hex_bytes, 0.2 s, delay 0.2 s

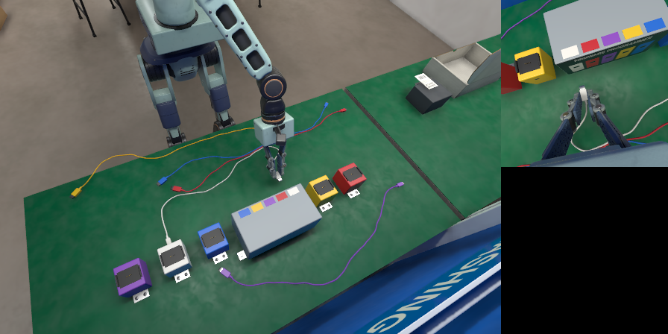R 117 701 405, 16 93 -34, -91 0 -42, 14. Base. Camera 764, 4 86 51, 100 -5 0

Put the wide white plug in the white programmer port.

83D805813800800800FFF800800800
